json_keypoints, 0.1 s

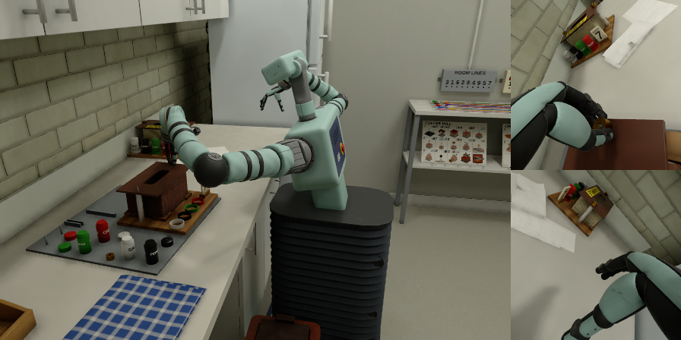R 326 -392 193, 0 0 -100, 100 0 0, 81, tips 13 -10 103, 18 89 104, 3 90 105. L 519 236 141, 0 1 -100, -70 71 0, 13, tips 15 -27 104, 20 -52 105, 6 -54 105. Base. Camera -151 1392 640, 28 -88 -38, -95 -30 -1
{"right": {"points": [326.7, -392.1, 313.3, 276.1, -391.9, 193.4, 376.7, -391.9, 193.1], "thumb": [12.6, -10.4, 103.3], "index": [17.8, 89.0, 104.3], "middle": [3.4, 89.6, 105.3]}, "left": {"points": [518.7, 234.7, 261.5, 507.2, 247.3, 141.5, 530.4, 223.8, 141.4], "thumb": [15.2, -27.0, 104.3], "index": [19.9, -51.8, 105.5], "middle": [5.7, -53.6, 105.0]}, "base": [0.0, 0.0, 0.000]}

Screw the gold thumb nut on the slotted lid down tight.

{"right": {"points": [326.7, -392.5, 313.1, 276.0, -392.2, 193.3, 376.6, -392.2, 193.0], "thumb": [12.6, -10.3, 103.3]}, "left": {"points": [519.7, 234.7, 262.0, 516.7, 244.8, 142.0, 523.3, 225.9, 141.9], "thumb": [15.1, -44.4, 98.2], "index": [18.2, -42.0, 102.3], "middle": [5.3, -44.6, 101.0]}, "base": [0.0, 0.1, 0.000]}
